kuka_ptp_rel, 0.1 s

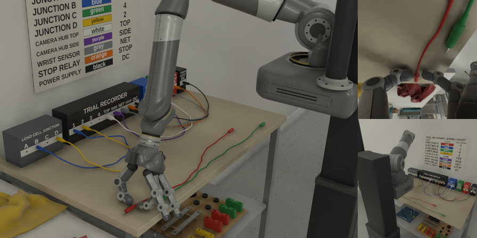R joints -22 67 30 110 -143 8 -11, 345 466 6, -5 42 -91, -100 -4 4, 18, tips 0 -22 157, 30 124 157, 0 20 160, -30 125 157. Torso joints 945. Base. Camera -388 1323 761, 52 -76 -40, -82 -58 3

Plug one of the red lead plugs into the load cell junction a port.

GRIP(10.0)
